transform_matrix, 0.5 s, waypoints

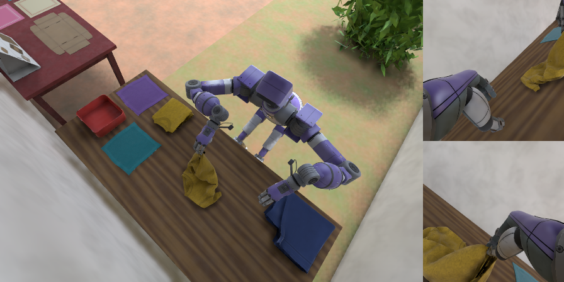R 578 -104 180, 47 6 -88, 87 14 47, 0, tips 15 40 125, 22 50 126, 5 51 126, -12 47 122. L 535 276 203, 24 -8 -97, -91 32 -26, 47, tips 15 -16 124, 21 -78 125, 4 -78 125, -12 -78 122. Base. Camera 903 194 1196, -36 -26 -89, -68 73 6
right matrix: -0.147 0.872 0.467 0.578 0.989 0.137 0.055 -0.104 -0.016 0.470 -0.883 0.180; gripper: 0.000; thumb: 0.015 0.040 0.125; index: 0.022 0.050 0.126; middle: 0.005 0.051 0.126; ring: -0.012 0.047 0.122
left matrix: -0.327 -0.913 0.244 0.535 -0.945 0.317 -0.081 0.276 -0.004 -0.257 -0.966 0.203; gripper: 0.047; thumb: 0.015 -0.016 0.124; index: 0.021 -0.078 0.125; middle: 0.004 -0.078 0.125; ring: -0.012 -0.078 0.122
base: 0.000 0.000 0.000

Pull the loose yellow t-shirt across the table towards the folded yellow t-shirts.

right matrix: -0.249 0.918 0.308 0.535 0.968 0.243 0.059 -0.144 -0.021 0.313 -0.949 0.125; thumb: 0.020 0.075 0.106; index: 0.018 0.027 0.115; middle: 0.005 0.040 0.120; ring: -0.012 0.048 0.122
left matrix: -0.326 -0.913 0.244 0.535 -0.945 0.317 -0.080 0.276 -0.004 -0.256 -0.967 0.203; thumb: 0.015 -0.015 0.124
